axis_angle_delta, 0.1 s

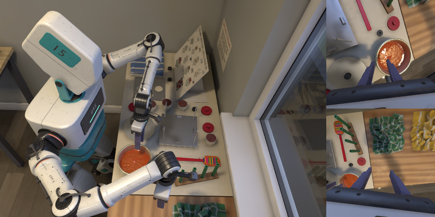R 520 -241 237, 0 0 -100, 0 -100 0, 68. L 337 21 102, 0 -23 -97, -1 -97 23, 44. Base. Camera 558 -571 1172, -12 61 -78, 97 25 5

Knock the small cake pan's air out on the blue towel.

right position: 0.0 0.0 0.0
left position: 0.0 0.0 -1.4; rotation: 0.38 0.88 -0.28 0.1
base: 0.0 0.0 0.0
